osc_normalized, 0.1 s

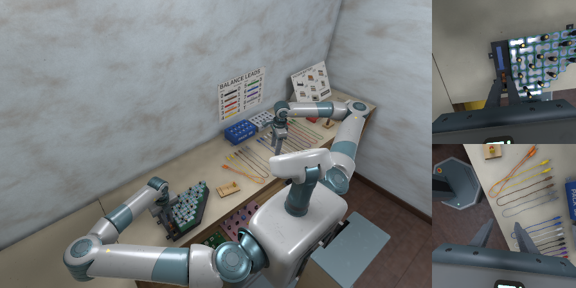R 451 -395 188, 0 0 -100, 87 -50 0, 60. L 501 272 81, 0 0 -100, 0 -100 0, 16. Base. Camera -139 413 1093, 61 -43 -66, -60 -80 -5

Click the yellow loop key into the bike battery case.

[0.000, 0.000, 0.000, 0.000, 0.000, 0.000, 0.06, 0.000, -0.030, 0.028, -0.001, -0.002, -0.013, 0.60, 0.000, 0.000, 0.000]
